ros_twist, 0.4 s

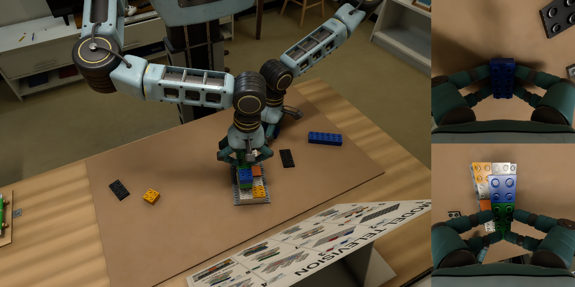R 480 -80 94, -2 -3 -100, -34 -94 3, 24, tips 19 -20 108, 19 21 108, -19 8 105, -19 -9 105. L 356 72 7, 0 0 -100, 60 -80 0, 28, tips 19 21 110, 19 -23 111, -19 -23 110, -19 22 110. Base. Camera 879 -294 682, -62 22 -75, 39 92 -5

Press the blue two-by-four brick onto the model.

right_twist: {linear: {x: -0.017, y: -0.071, z: 0.055}, angular: {x: 0.00, y: -0.03, z: -0.17}}
right_gripper: {position: 0.034}
right_thumb: {thumb_x: 0.000, thumb_y: -0.007, thumb_z: 0.004}
right_index: {index_x: 0.000, index_y: 0.004, index_z: 0.002}
right_middle: {middle_x: 0.000, middle_y: 0.028, middle_z: 0.010}
right_ring: {ring_x: 0.000, ring_y: -0.028, ring_z: 0.010}
left_twist: {linear: {x: 0.002, y: -0.003, z: 0.045}, angular: {x: 0.00, y: 0.00, z: -0.04}}
left_gripper: {position: 0.010}
left_thumb: {thumb_x: 0.000, thumb_y: -0.033, thumb_z: -0.026}
left_index: {index_x: 0.000, index_y: 0.047, index_z: -0.040}
left_middle: {middle_x: 0.000, middle_y: 0.046, middle_z: -0.038}
left_ring: {ring_x: 0.000, ring_y: -0.045, ring_z: -0.035}
cmd_vel: {linear: {x: 0.000, y: 0.000}, angular: {z: 0.000}}
